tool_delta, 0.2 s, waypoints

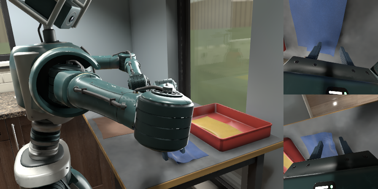R 78 374 637, 10 99 4, -91 11 -40, 52. L -3 385 803, 11 99 5, -91 12 -41, 58. Base. Camera 406, -2 27 96, 100 6 0

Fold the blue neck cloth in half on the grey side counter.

R500499501500499500500 L500501506 B500499500
